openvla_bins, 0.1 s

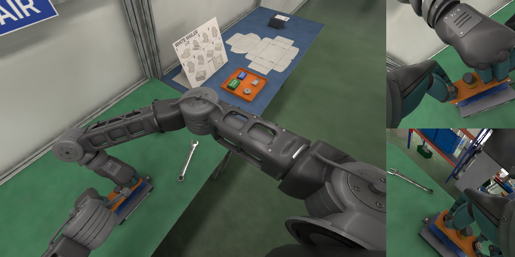R -219 177 583, 1 55 83, 90 36 -25, 6, tips 15 32 125, 16 62 126, 6 44 74, -10 40 66. L -288 247 536, 0 56 83, 84 45 -30, 7, tips 15 -31 125, 15 -62 125, 7 -44 75, -10 -40 66. Base. Camera 701, 0 -55 -83

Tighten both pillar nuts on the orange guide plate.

128 128 128 128 138 142 0 128 132 127 129 125 127 128 128 126 128 128 126 128 128 128 128 138 142 12 128 129 128 128 129 128 128 128 128 128 128 128 128 128 128
